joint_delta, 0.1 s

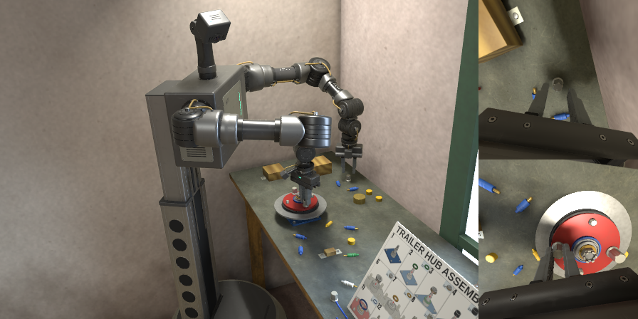R joints 88 -4 -111 106 -71 -8 148, 379 6 98, 0 0 -100, -78 62 0, 17. L joints 86 42 -118 90 -59 -3 46, 517 363 52, 0 0 -100, 100 -3 0, 34. Torso joints 795. Base. Camera 608 -1437 971, -28 86 -43, 96 27 -9

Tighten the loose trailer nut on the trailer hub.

R501504506502498505572493 L504502501504496501502500 T497 B500500500
